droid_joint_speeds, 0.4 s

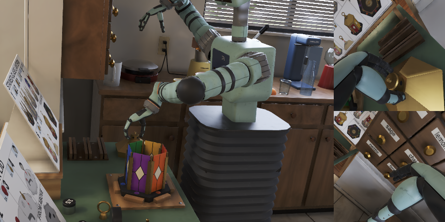R joints 129 96 -74 134 -110 106 -147, 346 -227 448, 0 0 -100, 100 0 0, 81, tips 13 -10 103, 18 89 104, 3 90 105. L joints 76 44 -88 117 70 -107 146, 449 99 74, 0 1 -100, -97 -26 0, 44, tips 13 -11 105, 18 -68 106, 3 -68 105. Torso joints 265. Base. Camera 745 1551 649, -26 -92 -30, -96 24 11

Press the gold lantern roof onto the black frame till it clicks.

[0.00, 0.00, 0.00, 0.00, 0.00, 0.00, 0.00, 0.00, 0.000, 0.000, 0.000, 0.000, 0.000, 0.000, 0.000, 0.000, 0.000, 0.00, 0.01, 0.00, 0.00, 0.00, 0.00, 0.00, 0.61, 0.000, -0.018, 0.000, 0.000, 0.016, 0.001, 0.000, 0.013, -0.001, 0.000, 0.000, 0.000, 0.000]
